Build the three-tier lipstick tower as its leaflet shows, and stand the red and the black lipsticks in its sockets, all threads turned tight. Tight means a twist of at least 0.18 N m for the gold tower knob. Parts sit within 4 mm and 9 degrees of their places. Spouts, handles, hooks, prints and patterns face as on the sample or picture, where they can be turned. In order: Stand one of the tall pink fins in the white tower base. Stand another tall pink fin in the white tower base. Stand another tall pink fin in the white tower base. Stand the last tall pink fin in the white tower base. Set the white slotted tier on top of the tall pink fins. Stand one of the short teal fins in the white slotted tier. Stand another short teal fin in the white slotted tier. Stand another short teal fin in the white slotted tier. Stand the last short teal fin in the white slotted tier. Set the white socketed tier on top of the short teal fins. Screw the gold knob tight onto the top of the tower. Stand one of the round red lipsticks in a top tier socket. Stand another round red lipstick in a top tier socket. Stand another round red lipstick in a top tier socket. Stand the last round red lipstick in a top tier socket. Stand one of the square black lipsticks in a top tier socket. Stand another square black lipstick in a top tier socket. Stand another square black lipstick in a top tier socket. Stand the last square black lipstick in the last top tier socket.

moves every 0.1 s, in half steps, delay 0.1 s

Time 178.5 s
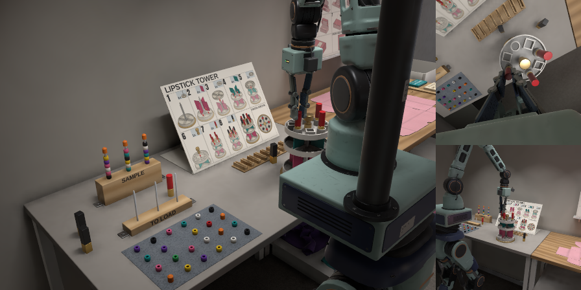C526 R553615533499600499590501544017e561484469

hold
hold
hold
R500498500
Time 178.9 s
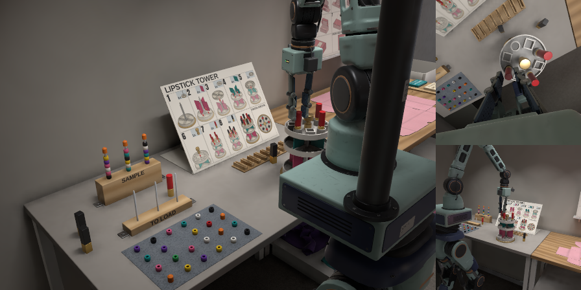C526 R553615533499600499590501544030e561484469

R500478500
R496456501
R471450493
R441458487
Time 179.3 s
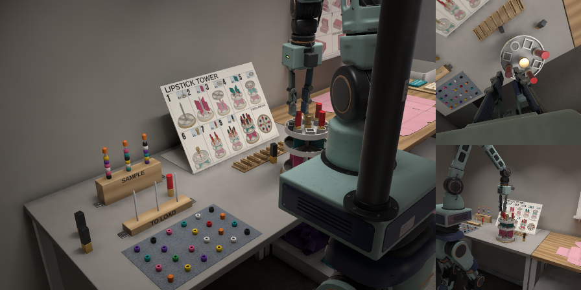C526 R552608533499600500590501544030e562482464

R417482483
R402504481
R399522477
R399528477500500500504
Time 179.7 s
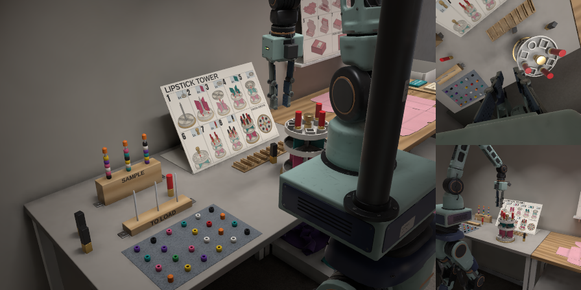C526 R534606529500600500590500544030e557483464

R399532479
R399534479
R404538480
R404540480
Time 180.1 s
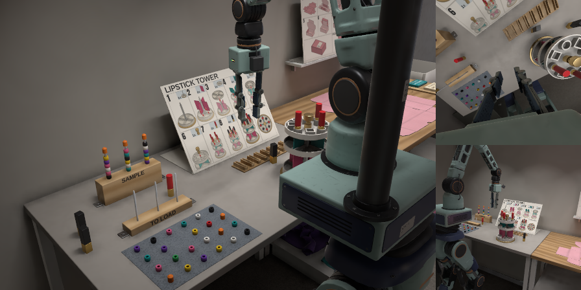C526 R511613525500600500590500544034e547486470

R406540480
R403542478
R406544480
R406546480
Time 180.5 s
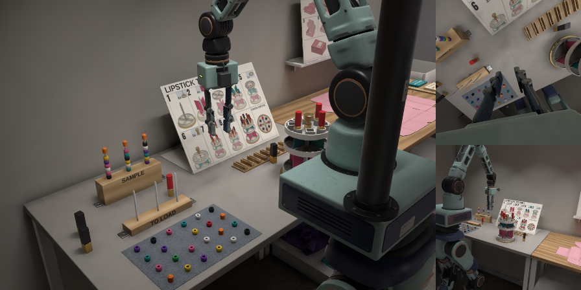C526 R490622521500600499590500544034e534493476

R406548481
R408552481
R412556482
R419558482
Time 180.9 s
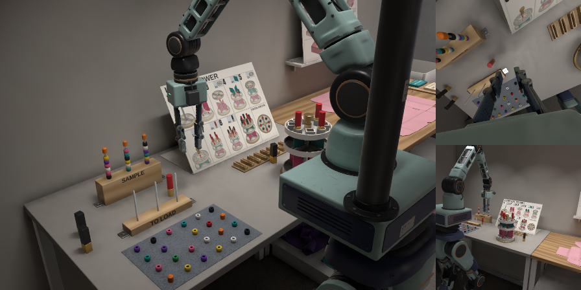C526 R470634517500600499590500544034e519504480

R441558487
R467550492
R487528499
R496508501
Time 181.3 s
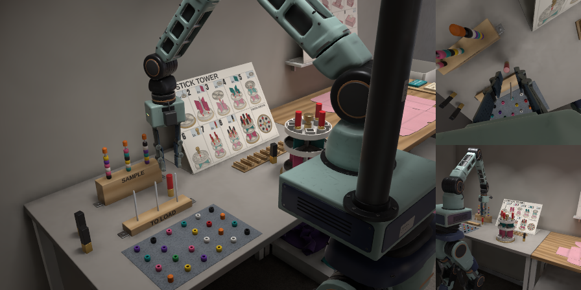C526 R459645514500600500590500544034e511512482

hold
R502500499500500500500
R500502500
R498514501
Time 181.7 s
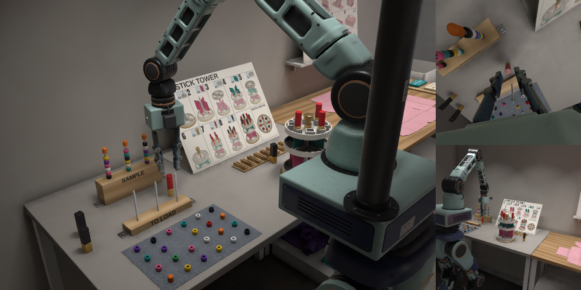C526 R459646514500600500590500544034e511512482

R498530499
R498540499
R500540500
R500526500
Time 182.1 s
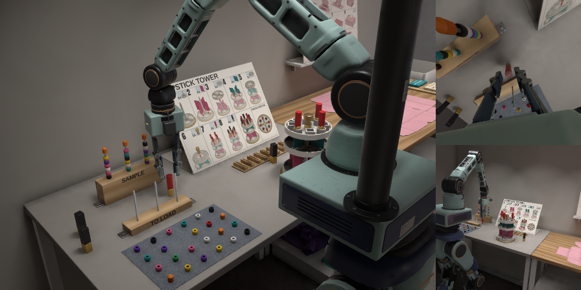C526 R458652514500600500590500544034e508517484

R500508500
hold
R502500499500500500466
R500500500
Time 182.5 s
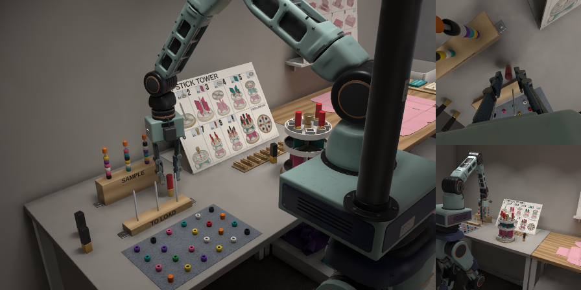C526 R458654514500600500590500544034e507517484

hold
hold
hold
hold
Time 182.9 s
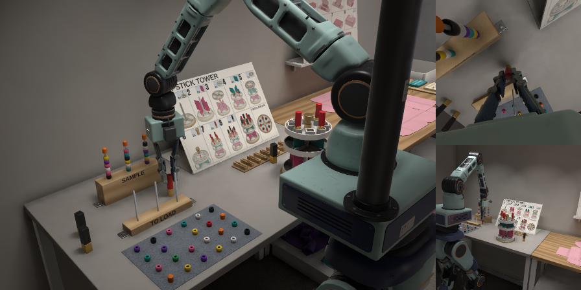C526 R458654514500600500590500544017e507517484

R500498500
R502484501
R507464502
R525444510
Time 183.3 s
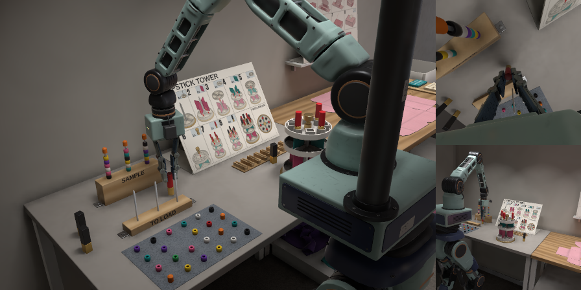C526 R459651515500600500590500544017e509515483

R546432519
R565432526
R576438528
R580446530
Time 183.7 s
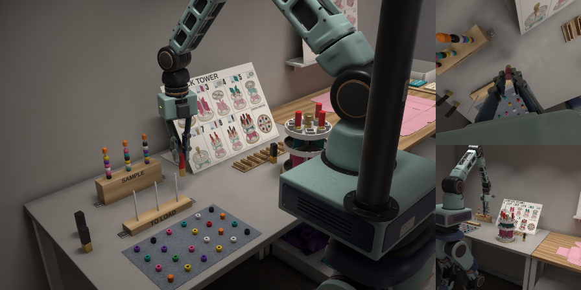C526 R472636519499600500590501544017e521503482

R583448532
R583452532
R585454533
R585456533
